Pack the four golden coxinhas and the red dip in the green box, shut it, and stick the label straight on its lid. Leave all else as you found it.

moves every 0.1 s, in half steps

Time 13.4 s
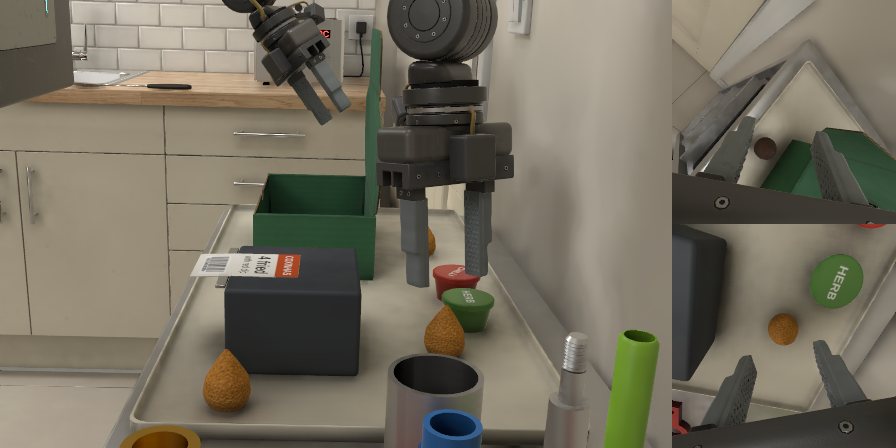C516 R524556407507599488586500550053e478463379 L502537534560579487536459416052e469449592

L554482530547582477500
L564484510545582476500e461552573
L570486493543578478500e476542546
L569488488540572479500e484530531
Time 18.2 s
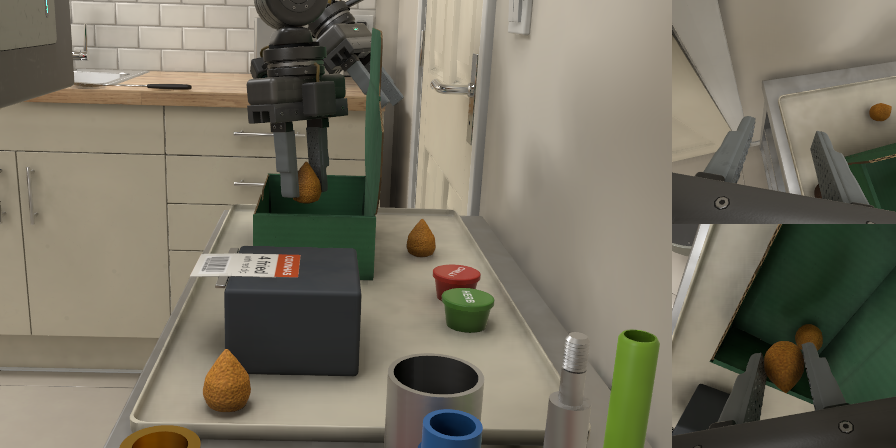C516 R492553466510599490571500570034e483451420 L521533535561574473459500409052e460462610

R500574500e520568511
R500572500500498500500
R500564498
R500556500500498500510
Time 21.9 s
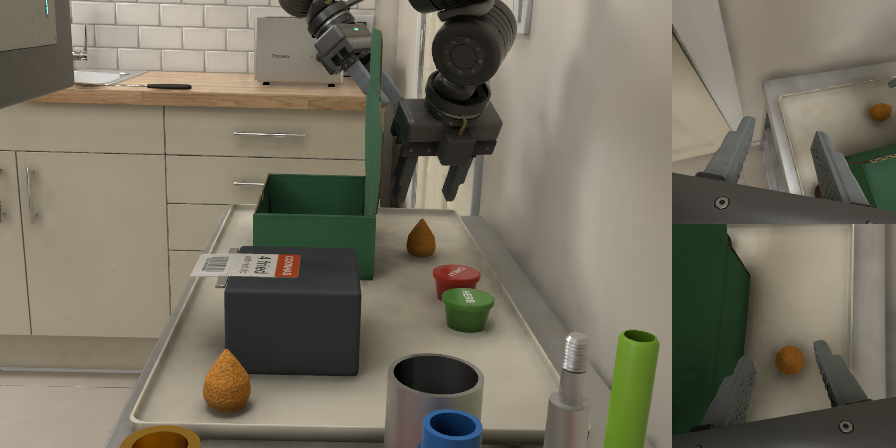C516 R527555480487587548597500526054e488476407 L521533536561574473459500409052e460462610

R500500500
hold
hold
R500520500
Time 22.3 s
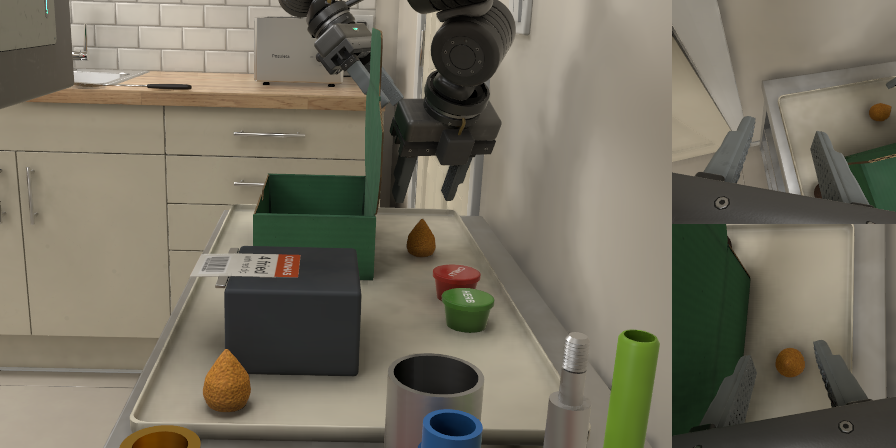C516 R527555480487587548597500526054e488476407 L521533535561574473459500409052e460462610

R498542500500500500497
R498558500
R500560500
R500552500500500500497
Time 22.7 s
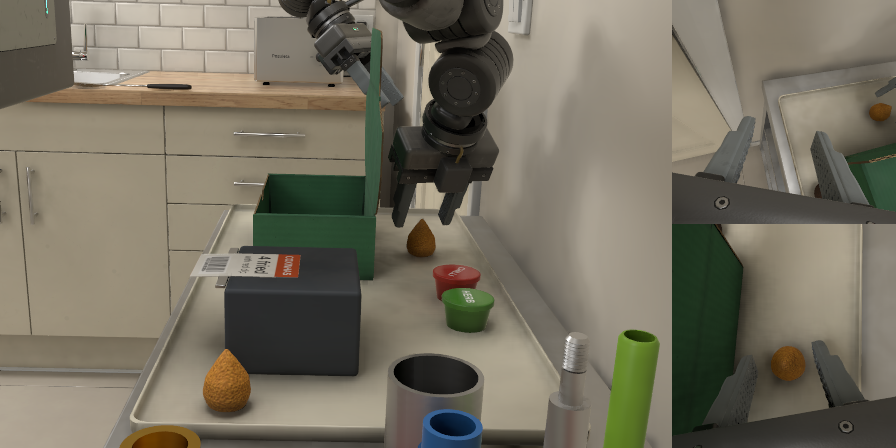C516 R527564480487587548597500526051e488482409 L521533535561574473459500409052e460462610

R500542500
R500524500500500498497
hold
R500502500500500500497
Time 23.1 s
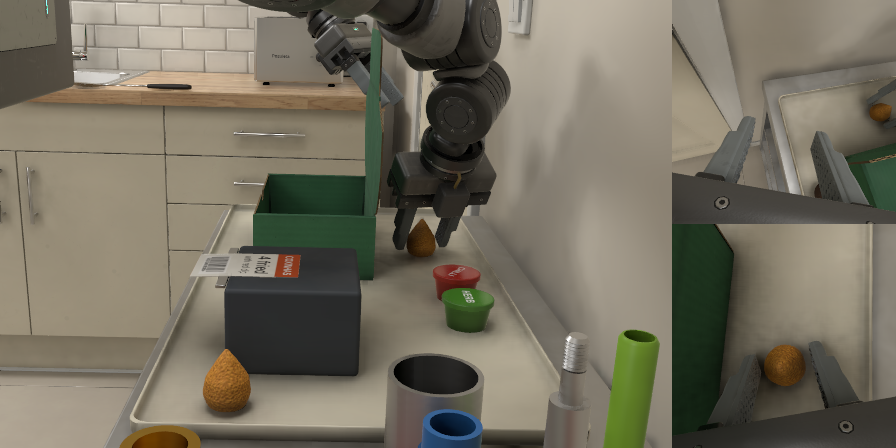C516 R527570480487587548596500526046e488486409 L521533536561574473459500409052e460462610

hold
R500500500500500500497
hold
R500498500500500500497
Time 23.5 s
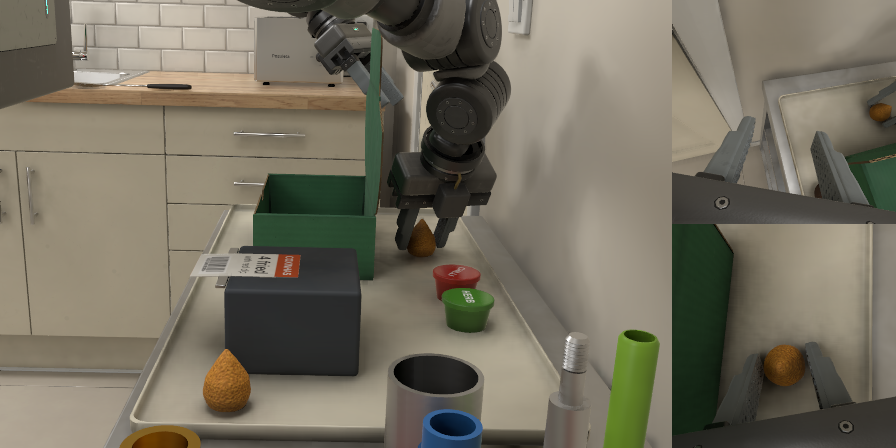C516 R527570480487587548596500526040e488486409 L521533536561574473459500409052e460462610

hold
R500500500500500500497
hold
R500500498
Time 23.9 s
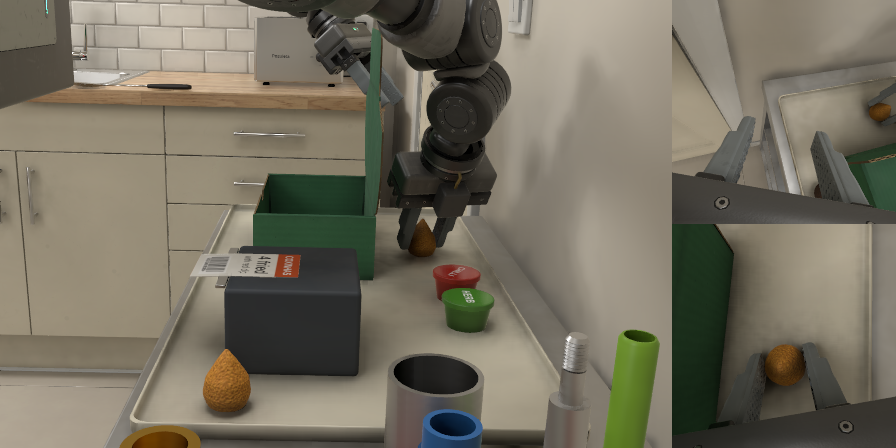C516 R527570480487587548596500526035e488486410 L521533535561574473459500409052e460462610

R503490480500504500497
R509478457500508500500
R516462428500514500500
R521454406500516500500
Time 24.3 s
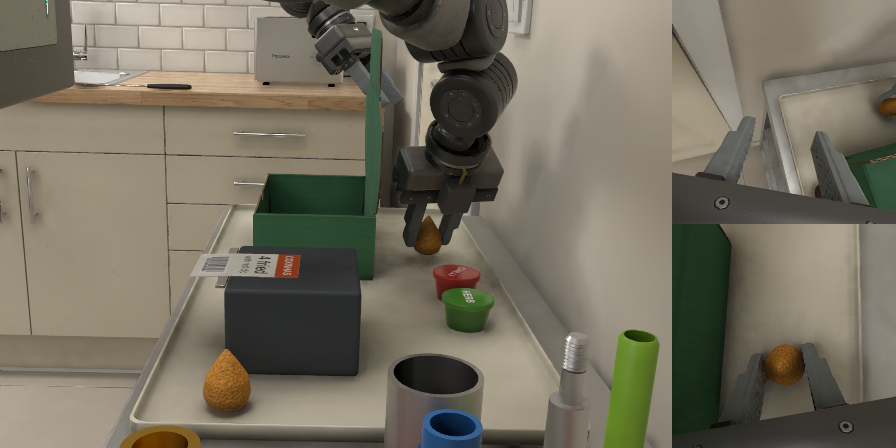C516 R529566473489587549598500522033e488484403 L521533536561574473459500409052e460462610

R523446392500518500500
R523444392502520500500
R516444393500524500500
R507446390500530500500
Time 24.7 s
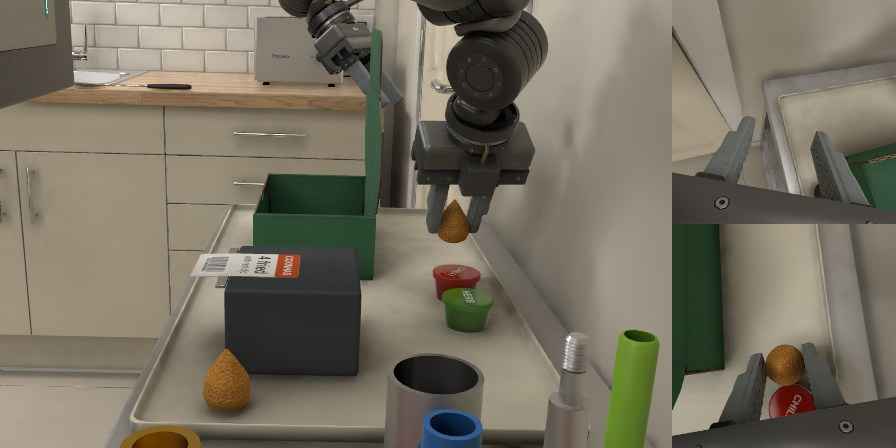C516 R533556453496586550600500508033e483477386 L521533535561574473459500409052e460462610

R488446392500540500500
R468450397500550500500
R438460417500562502500
R415470435500572502500
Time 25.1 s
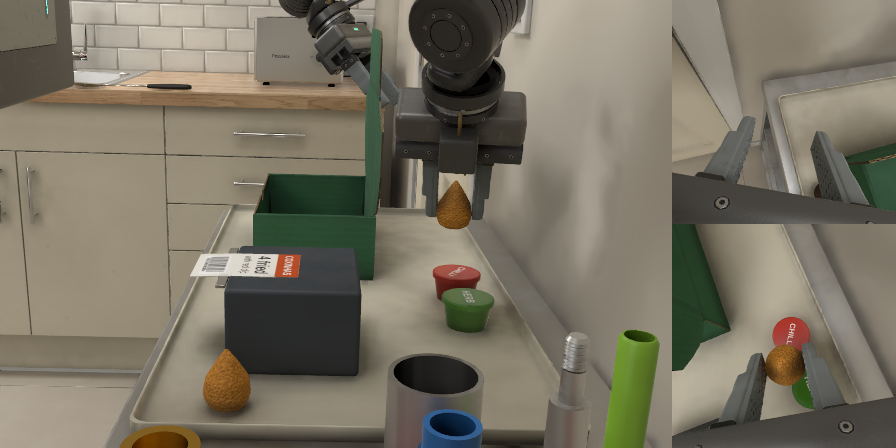C516 R528547433512587549597500477033e471474362 L521533535561574473459500409052e460462610

R396482462500578500500
R388490484500580500500e442496436
R393494517500576500500e485484486
R408494545500570502500e533464539
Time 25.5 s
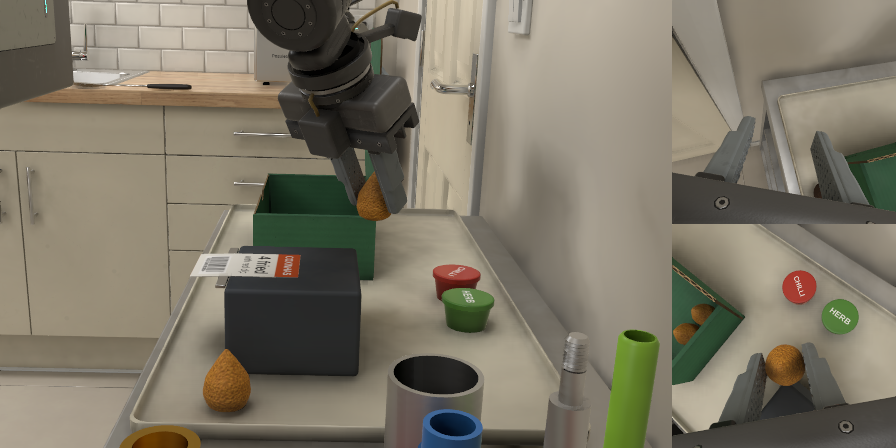C516 R508544429535586536573499432033e460474349 L521533535561574473459500409052e460462610

R435496577500560502500e580452602
R462496602500550502500e602440653
R484496620500538502500e599442681
R499494628500528502500e578440691
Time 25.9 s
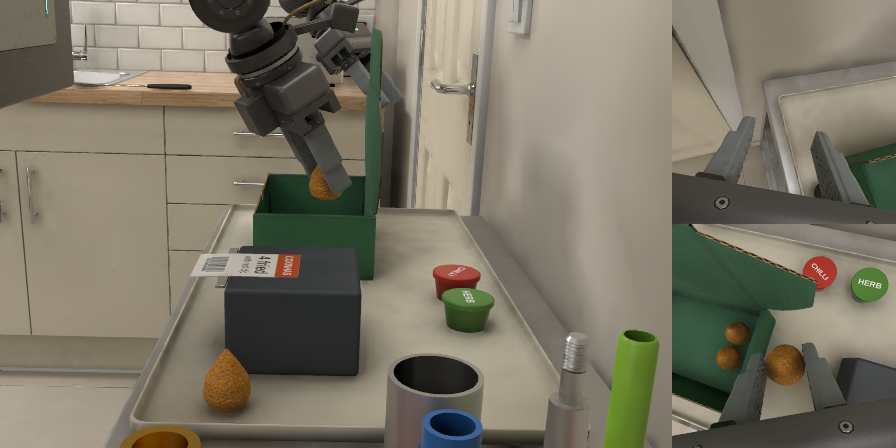C516 R499543446544587523546500411033e476464373 L521533535561574473459500409052e460462610

R508494626500524500500e552438686
R510494616500520500500e530450670
R508502599500518500500
R507510578500514500500
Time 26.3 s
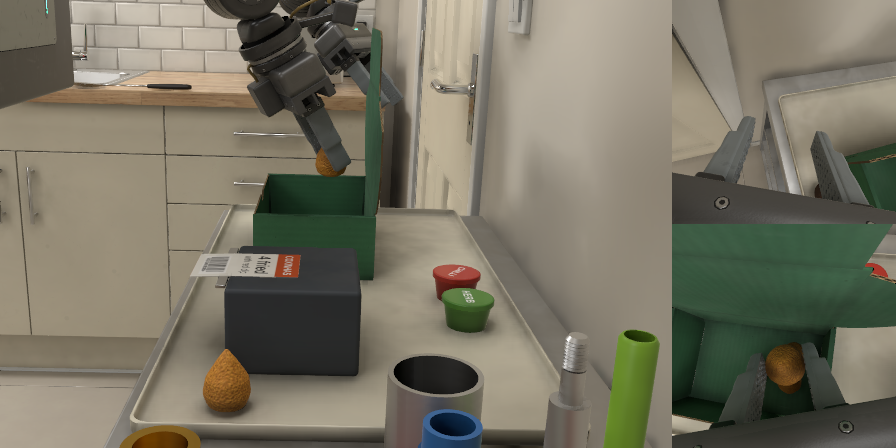C516 R501542468547587516533500406033e483455405 L521533536561574473459500409052e460462610

R506530551
R505552530500504500500
R504568516502504500500
R505572514
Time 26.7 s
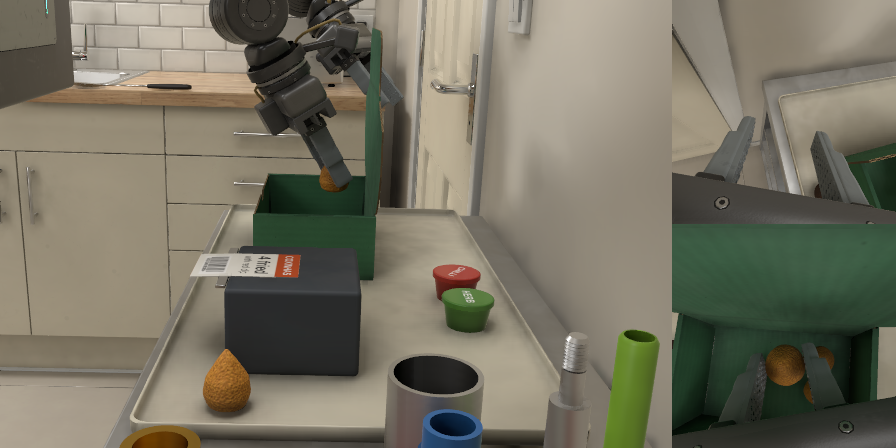C516 R502551476548587514529500404033e486462416 L521533535561574473459500409052e460462610

R504572516500504500500
R504570516
R502564515500502500500
R501556511500502498511e502540515
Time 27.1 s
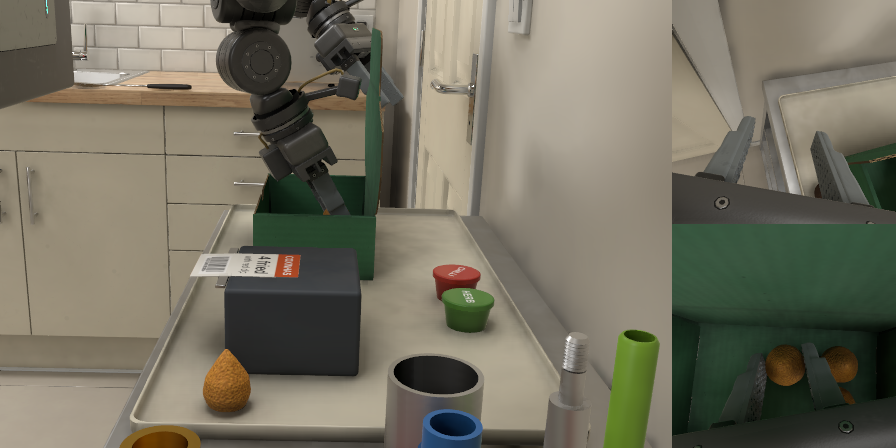C516 R503564479548587513527500404033e488474420 L521533536561574473459500409052e460462610

R500536506
hold
hold
hold
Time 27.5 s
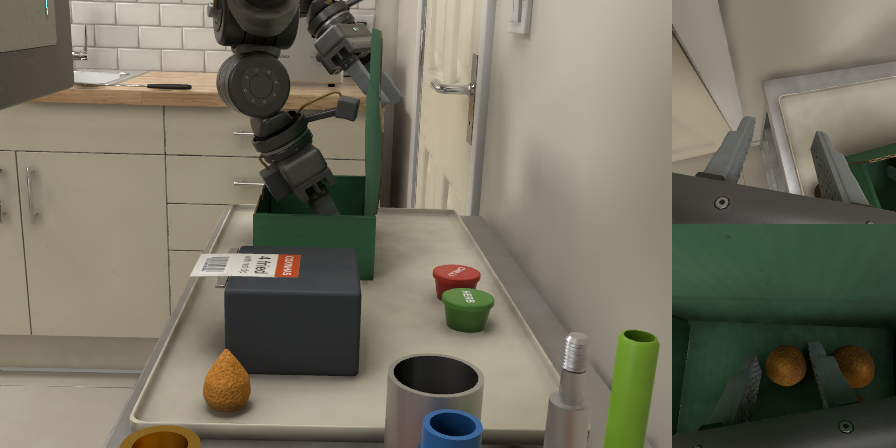C516 R503569480549586513526500403044e488477422 L521533536561574473459500409052e460462610

hold
R493474494
R484448488
R477416478500498500500
R471406468500496502500e481392477
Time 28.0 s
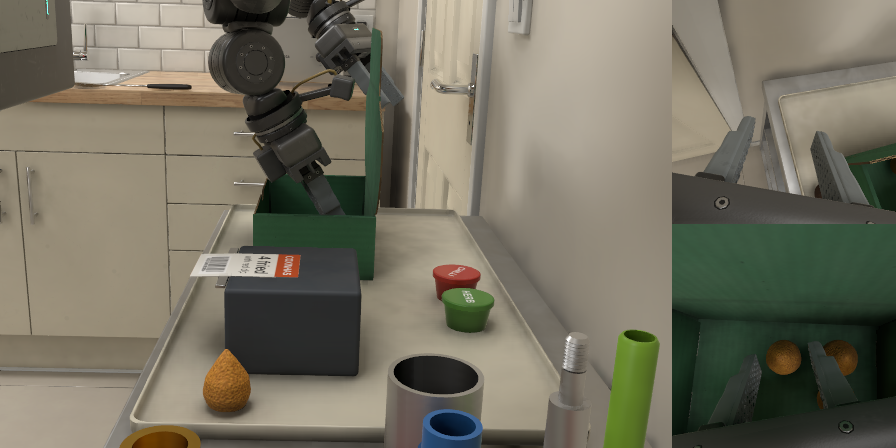C516 R501561478549586513526500404044e487470420 L521533536561574473459500409052e460462610

R474410448500488502500e477392445
R480424425497480503504
R487452402497470503500
R498474386497462505510
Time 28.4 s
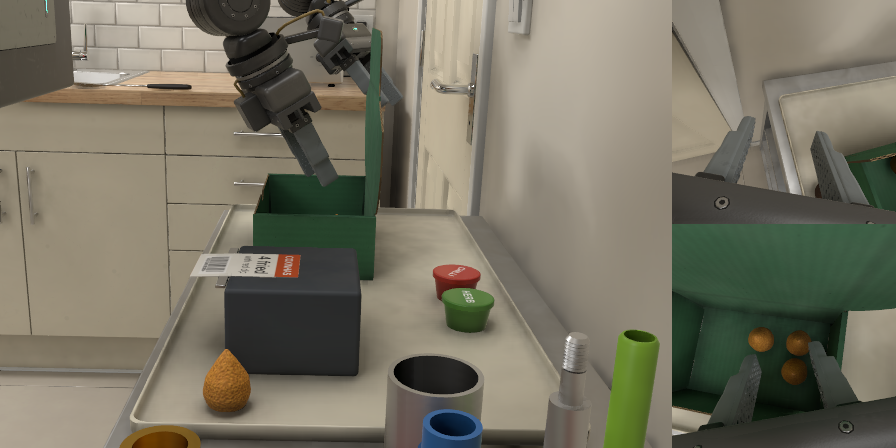C516 R496546465546587518538499407049e483454404 L521533536561574473459500409052e460462610

R504492377497456505500
R511496375495454505506
R524498380495452505500e415540320
R542502391495450505505e416536357
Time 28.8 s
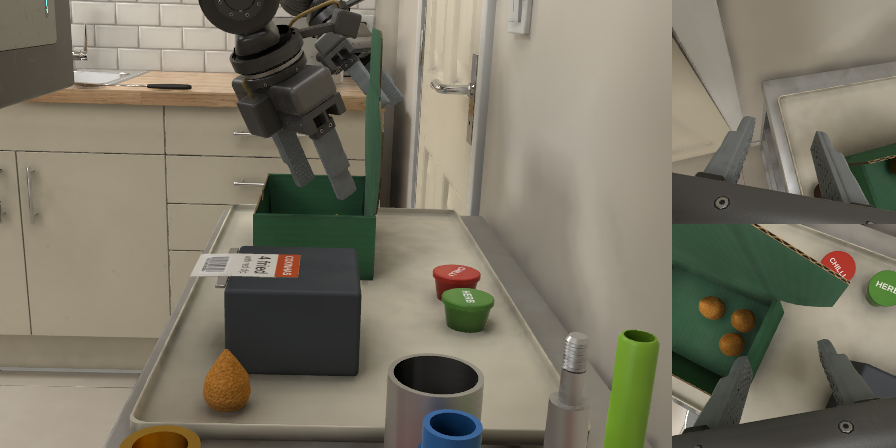C516 R498545442536589527563498422060e471461366 L521533535561574473459500409052e460462610

R565508407495450505500e437534404
R585512422495450505500e467528451
R603518450495454503500e506518501
R612522472495456503500e534510537
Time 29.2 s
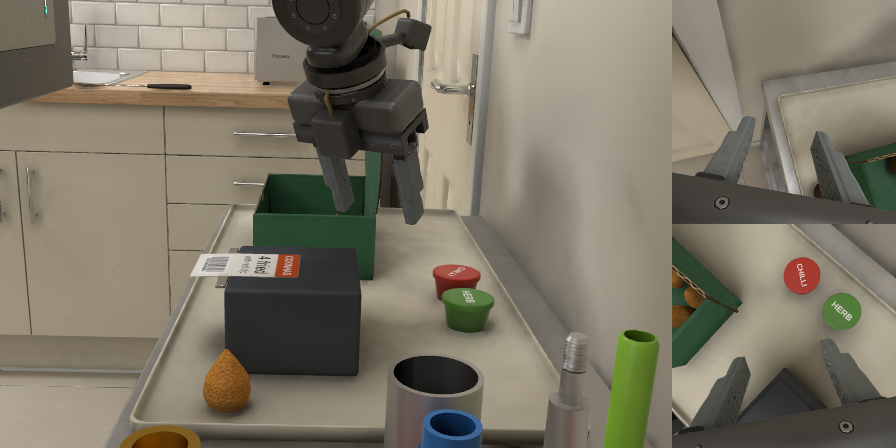C516 R513547426523591534584499446065e464466354 L521533535561574473459500409052e460462610

R603524507495462503500
R586524534495466503503
R560524566498472501500
R539524584498478500500
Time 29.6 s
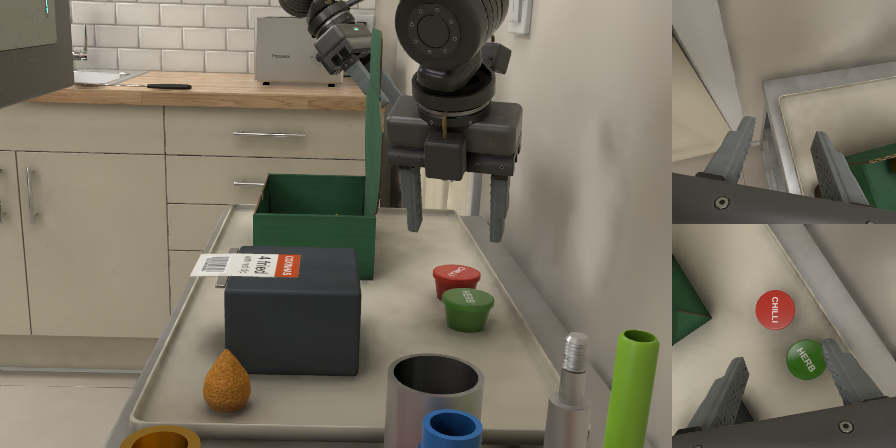C516 R530552431512592536594501467068e474468369 L521533535561574473459500409052e460462610

R519518579498484500500
R505514561498490500500
R500506535
hold
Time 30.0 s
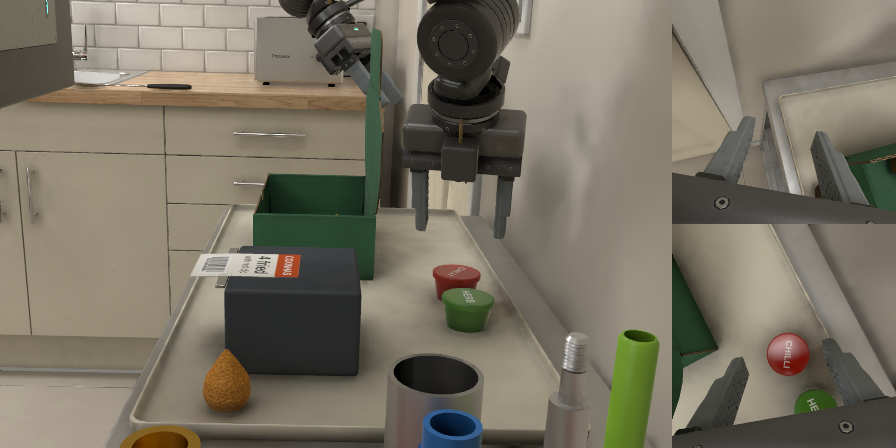C516 R533555443509593536597500474068e480470380 L521533536561574473459500409052e460462610

hold
hold
R500500500
R500510500
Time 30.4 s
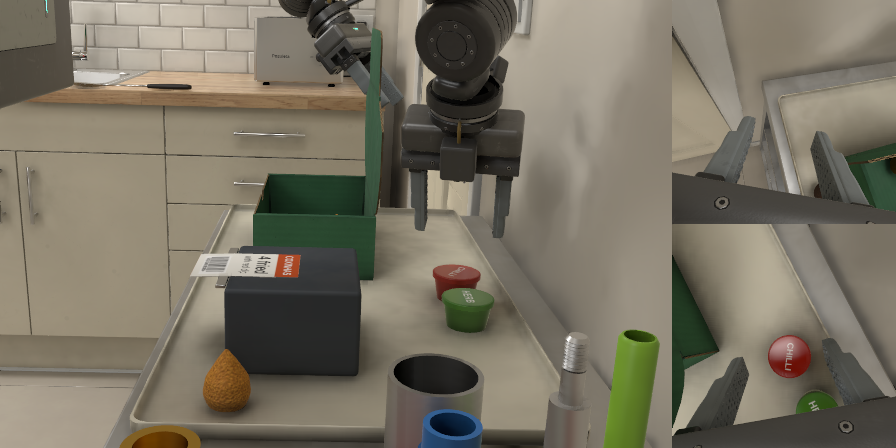C516 R533554443510593536597500474068e480470380 L521533535561574473459500409052e460462610

R500530500
R500550500500500500497
R500560500
R500558500
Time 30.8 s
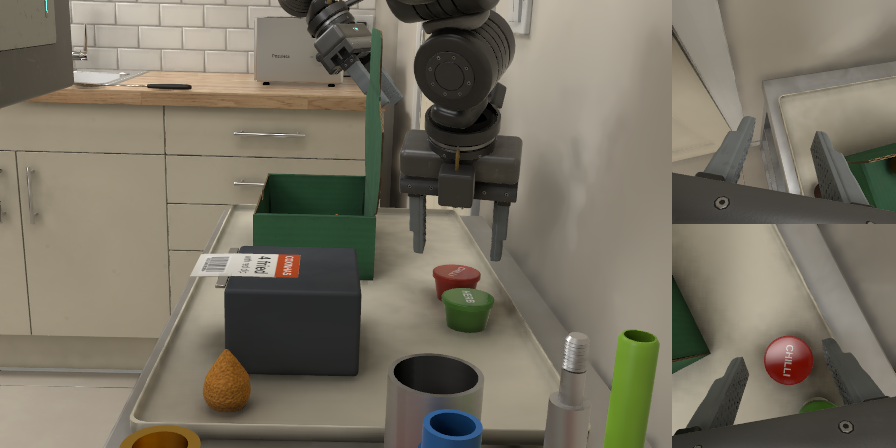C516 R533562444509593536597500474066e481475381 L521533535561574473459500409052e460462610

R500550500500500500497
R498534500
R500516500500500500497
hold
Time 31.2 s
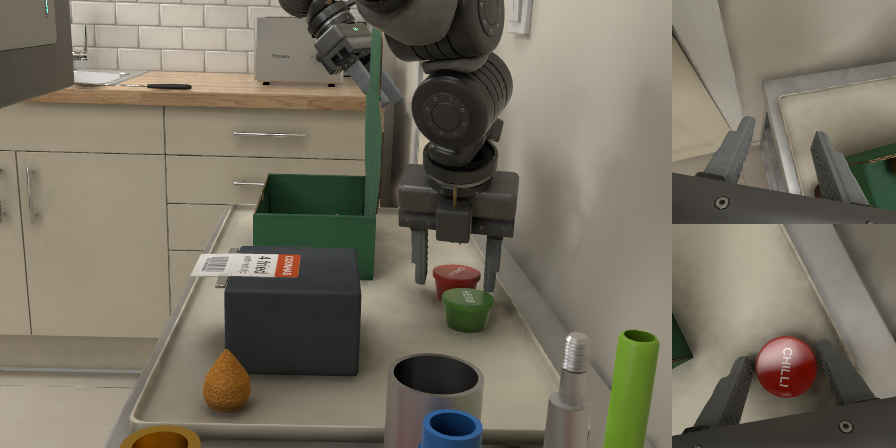C516 R533570444509593536597500474060e482480381 L521533535561574473459500409052e460462610

R500500498500500500497
hold
R500500500500500500497
hold
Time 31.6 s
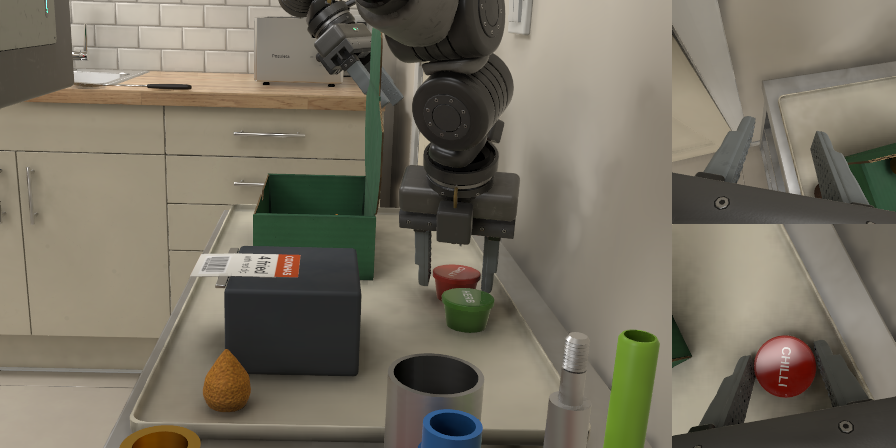C516 R533570443509593536597500474054e482480381 L521533535561574473459500409052e460462610

R500498500500500500497
hold
R500498500500500500497
hold
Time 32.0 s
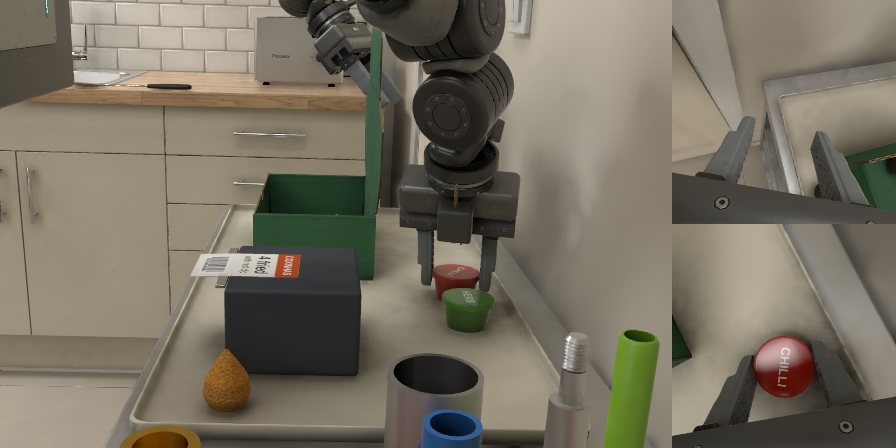C516 R533569443509593536597501474049e482480382 L521533535561574473459500409052e460462610

R499490498500500500497
R498464491
R498432485
R495400478
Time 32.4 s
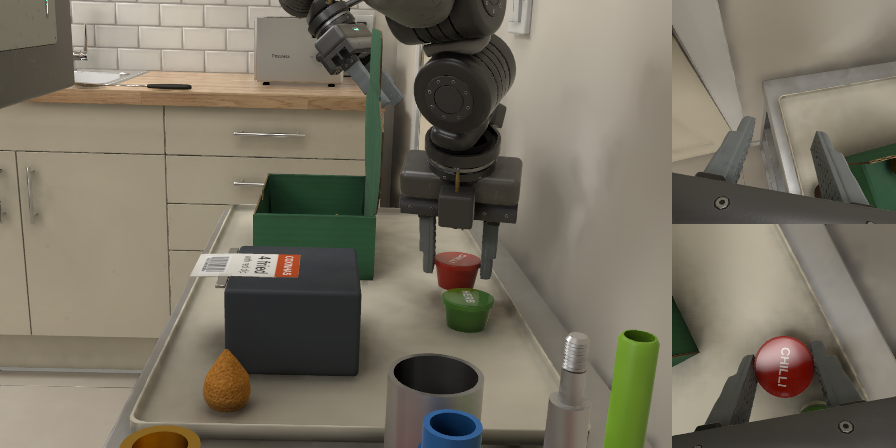C516 R533564442509593536597500474048e481476380 L521533535561574473459500409052e460462610

R490384473
R485376468500502500500e467416465
R474384465500504500500
R456398460500508500500
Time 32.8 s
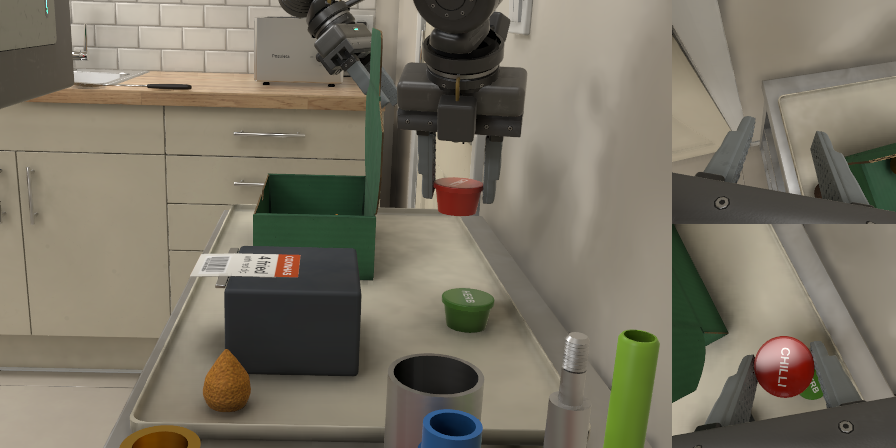C516 R530542436510593536596500473048e475461373 L521533535561574473459500409052e460462610

R434426459500512500500
R412464455500518500500
R398498462500522502500
R394526478500522502500
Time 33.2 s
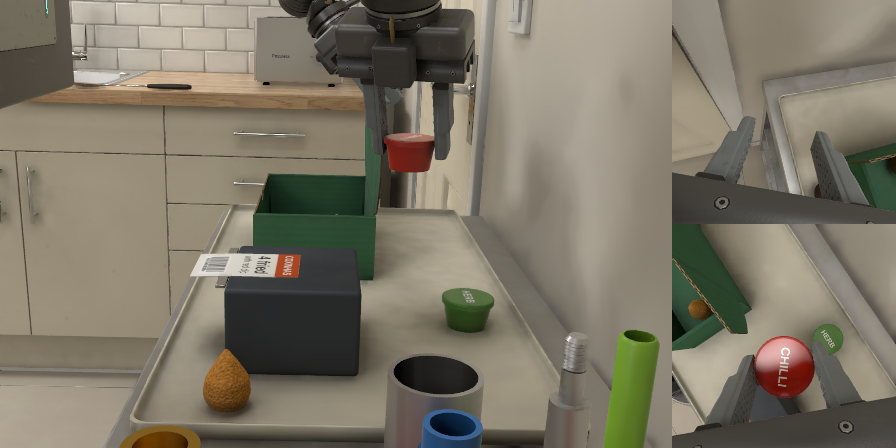C516 R515532428514593535593500463048e464457359 L521533535561574473459500409052e460462610

R401536508500520502500
R414538549500518500500e505508503
R435530585500514500500e537498542
R457522613e562492581
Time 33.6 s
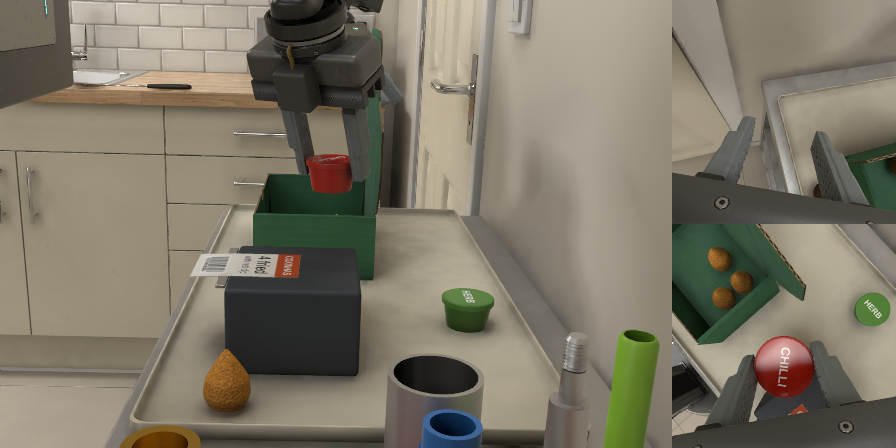C516 R498539435519593533588499452048e464459357 L521533535561574473459500409052e460462610

R475516626500504502500e572492607
R487512633e571490621
R491510634e563494627
R495508635e553496633
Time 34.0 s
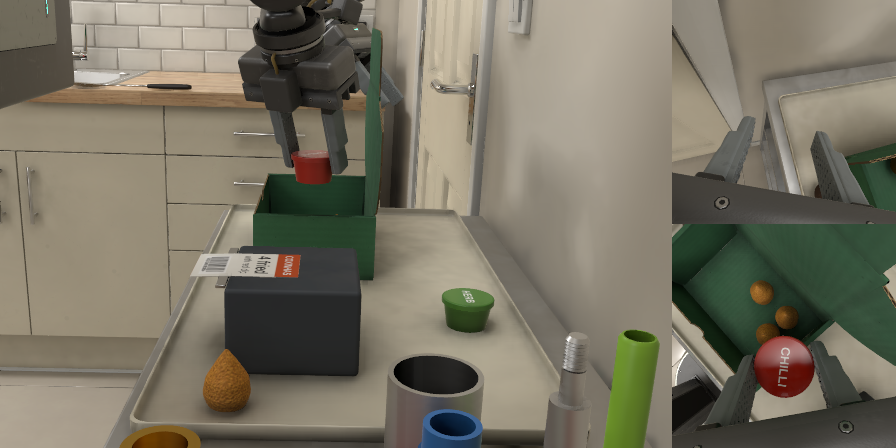C516 R495542460519593532587500450048e477457380 L521533535561574473459500409052e460462610

R495508627e542500628
R497510613e532504613
R499520588e523514590
R503540563e518530566
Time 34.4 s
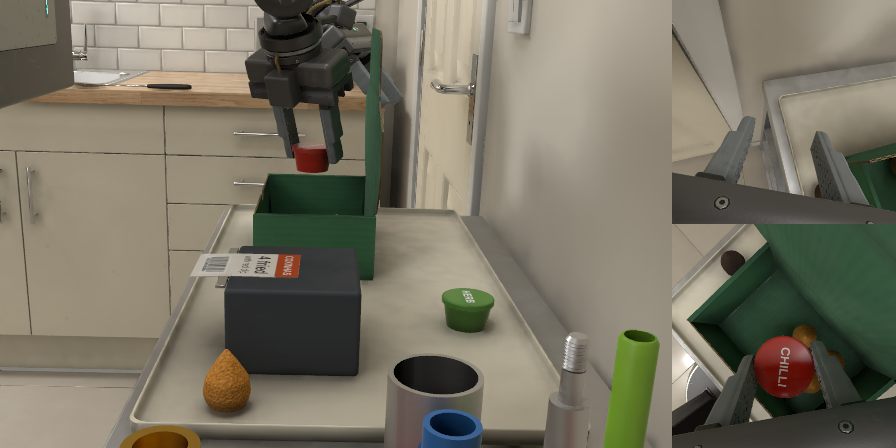C516 R494544482518593532587500450048e484458402 L521533536561574473459500409052e460462610

R506558543
R506568532
R507568529
R507570529
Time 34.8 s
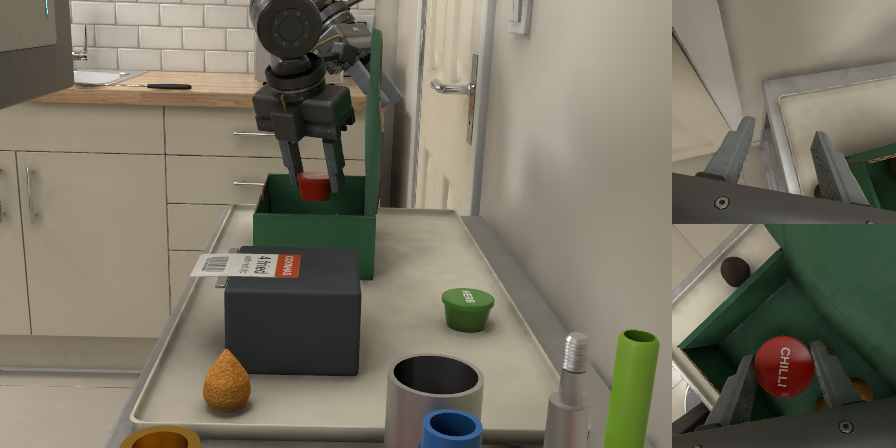C516 R496556489518593532587500450048e487467410 L521533535561574473459500409052e460462610

R508568527
R506560524
R506546518500500500510
R501526511
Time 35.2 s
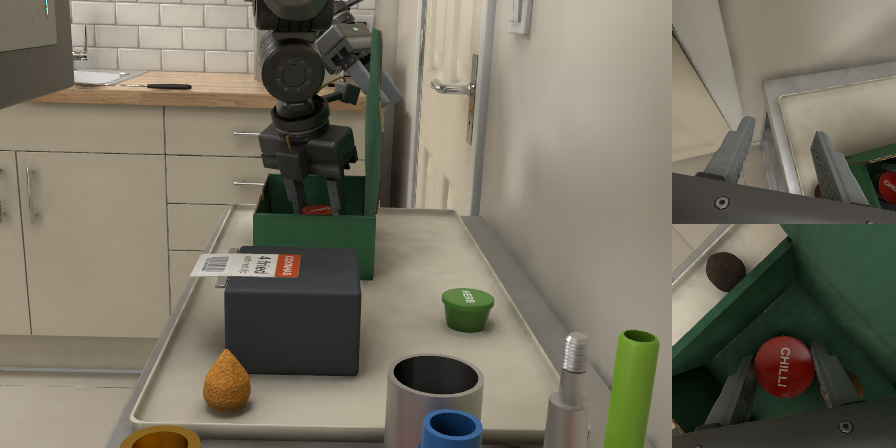C516 R497568494518593532587500450050e488477416 L521533535561574473459500409052e460462610

hold
hold
hold
hold
R499472489
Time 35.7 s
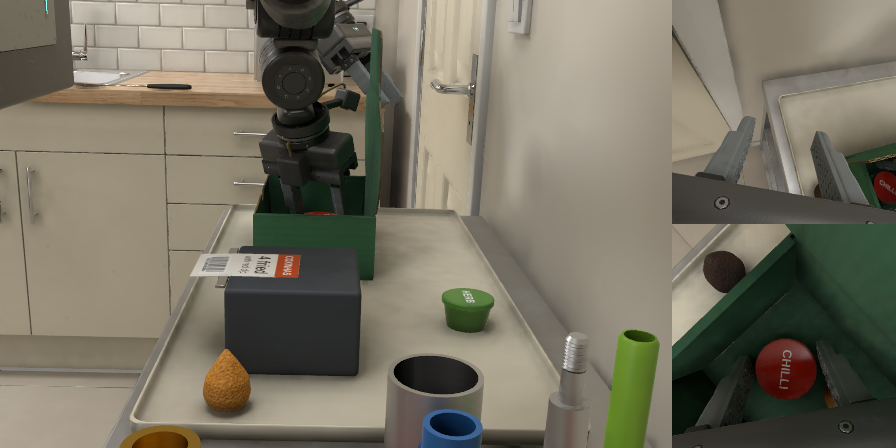C516 R497569494518593532587500450058e488478416 L521533535561574473459500409052e460462610

R497444479
R493414461e490426456
R487404445
R481406421498500501500
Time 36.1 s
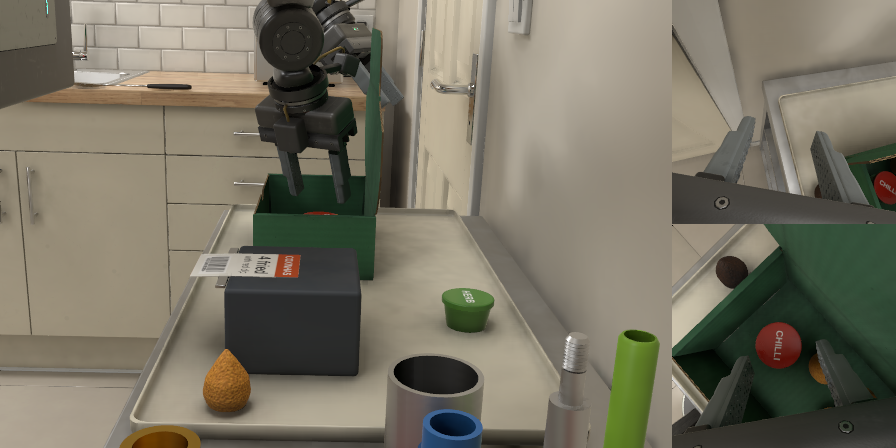C516 R496555488519593532587500450058e487466409 L521533536561574473459500409052e460462610

R473426403495500505500
R467456385490500506500
R463482375490500506497
R463500369490500506500e463486394
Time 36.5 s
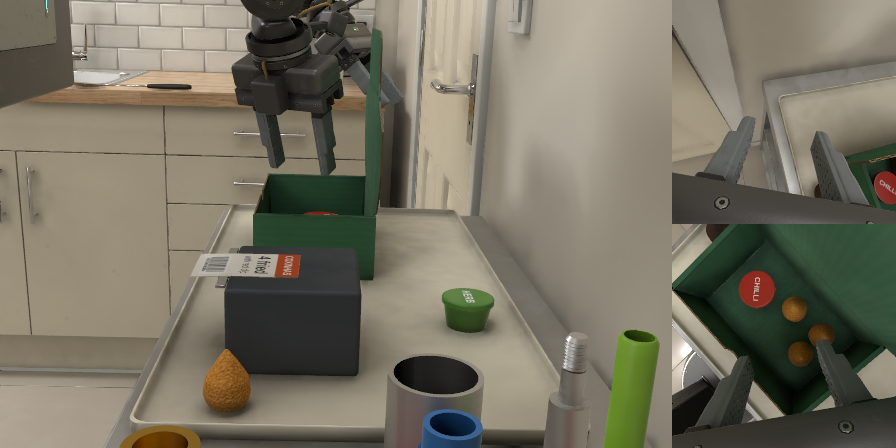C516 R490545468516595528587500450058e481457391 L521533535561574473459500409052e460462610

R465502368493500504500e454490387
R466498366493500504500e444492379
R467492366e432498376
R473488368e418502374
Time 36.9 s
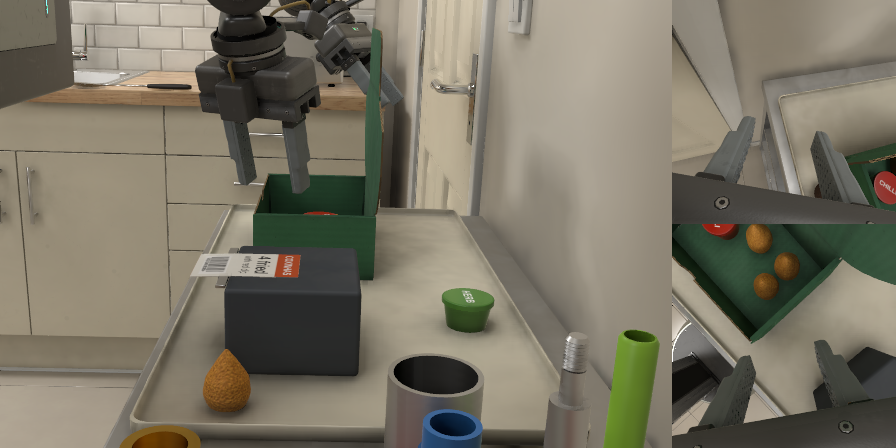C516 R484544443514596524587500450055e471456368 L521533535561574473459500409052e460462610

R476484366498500501500
R477482369
R477480369498500501500
R479482369498500501500
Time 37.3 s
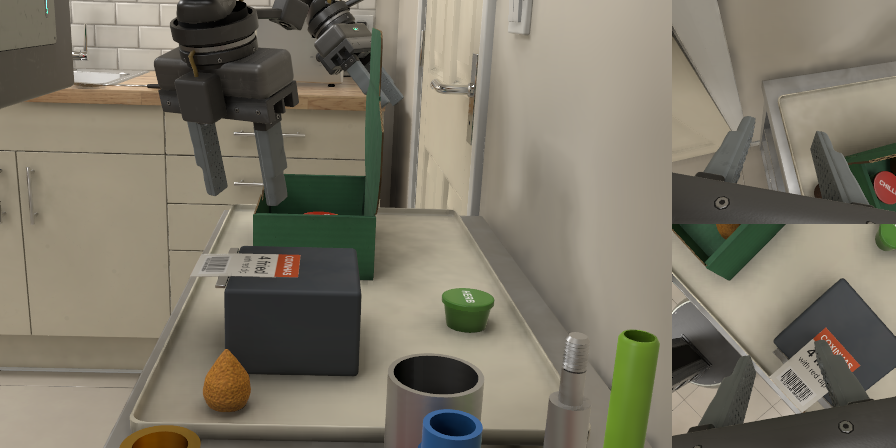C516 R479541417514596524587500450055e451459345 L521533535561574473459500409052e460462610

R482486368e380530412
R488502373e391536432
R496522384
R507550405
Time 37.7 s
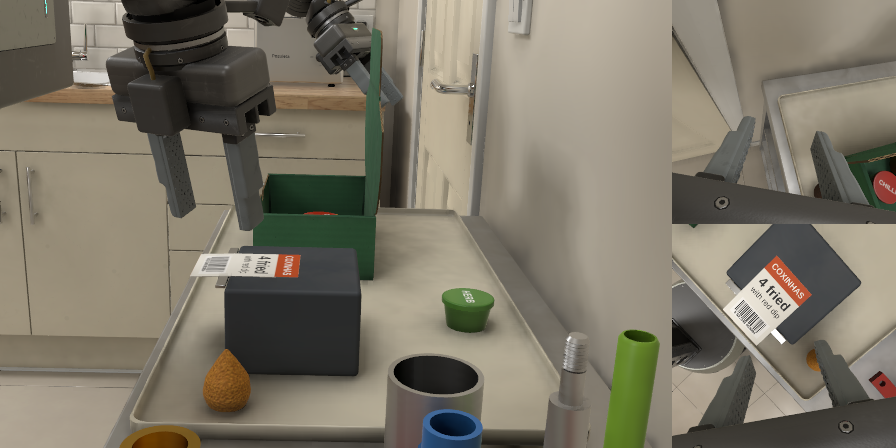C516 R477541393513596524587500450055e430466330 L521533535561574473459500409052e460462610

R516572430498500501500
R520574460
R517562480
R512534495
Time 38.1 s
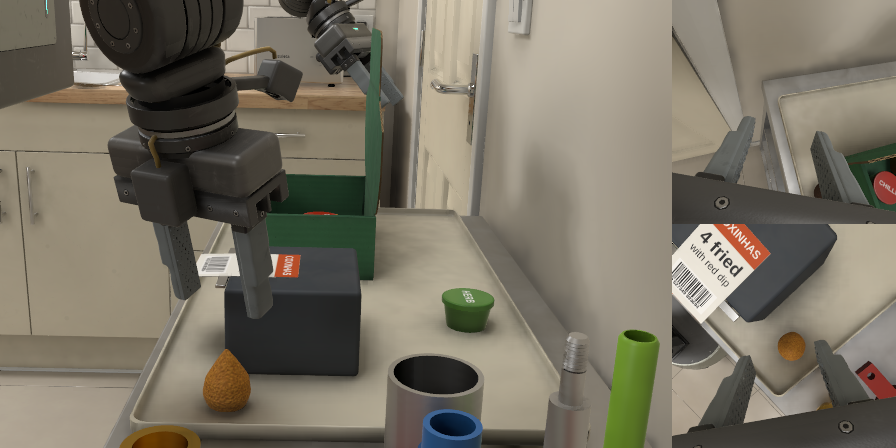C516 R480554384512597523587501450055e427473328 L521533535561574473459500409052e460462610

hold
hold
hold
R500500500
